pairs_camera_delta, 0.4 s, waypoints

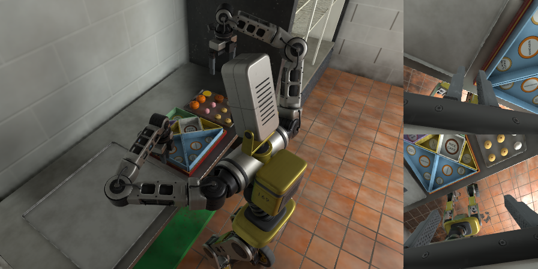R 85 -285 1137, 2 71 70, 70 -51 50, 110. L -156 103 1178, 2 71 70, 33 -67 67, 22. Base. Camera 1031, -1 -71 -70

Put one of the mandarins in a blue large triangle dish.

R: position x=+0 y=+0 z=+0 rotation rx=+0.0 ry=+0.0 rz=+0.0 | L: position x=+0 y=+1 z=-1 rotation rx=+0.0 ry=-0.3 rz=-0.4 | base forward=+0 left=+0 turn_left=+13.5
